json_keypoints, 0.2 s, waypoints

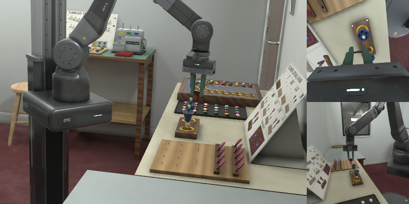R 429 322 150, 1 0 -100, -86 -52 -1, 23. Base. Camera 1569 -739 538, -77 58 -27, 59 81 6
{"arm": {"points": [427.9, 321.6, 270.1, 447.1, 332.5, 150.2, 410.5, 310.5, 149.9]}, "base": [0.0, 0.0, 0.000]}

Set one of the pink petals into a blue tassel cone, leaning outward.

{"arm": {"points": [353.6, 332.7, 273.4, 372.6, 328.7, 153.5, 335.7, 336.3, 153.3]}, "base": [0.8, -0.2, 0.000]}
